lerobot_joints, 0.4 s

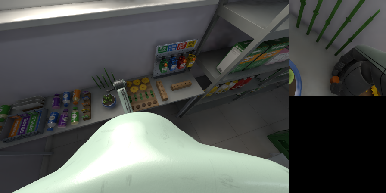R joints -13 12 101 -3 -76 5, 638 141 838, 0 0 -100, 99 14 0, 15, tips 19 39 148, 31 73 149, 7 72 148, -13 49 76. Torso joints 644. Base. Camera 95 -10 1607, 50 -7 -87, -14 -99 0
{"j1.pos": -13.4, "j2.pos": 12.3, "j3.pos": 100.8, "j4.pos": -3.2, "j5.pos": -76.5, "j6.pos": 5.0, "grip.pos": 13, "thumb_x.pos": 19.3, "thumb_y.pos": 38.6, "thumb_z.pos": 147.9, "index_x.pos": 31.0, "index_y.pos": 73.1, "index_z.pos": 149.4, "middle_x.pos": 7.4, "middle_y.pos": 72.0, "middle_z.pos": 148.4, "ring_x.pos": -13.5, "ring_y.pos": 48.6, "ring_z.pos": 76.5, "t1.pos": 643.9, "forward.pos": 0.0, "left.pos": 0.0, "turn_left.pos": 0.0}

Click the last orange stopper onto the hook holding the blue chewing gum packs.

{"j1.pos": -9.9, "j2.pos": 10.0, "j3.pos": 107.8, "j4.pos": -0.6, "j5.pos": -77.4, "j6.pos": 6.0, "grip.pos": 0, "thumb_x.pos": 21.2, "thumb_y.pos": 52.0, "thumb_z.pos": 144.1, "index_x.pos": 29.1, "index_y.pos": 64.2, "index_z.pos": 147.4, "middle_x.pos": 7.4, "middle_y.pos": 66.6, "middle_z.pos": 146.4, "ring_x.pos": -13.5, "ring_y.pos": 49.1, "ring_z.pos": 71.8, "t1.pos": 643.9, "forward.pos": 0.0, "left.pos": 0.0, "turn_left.pos": 0.0}
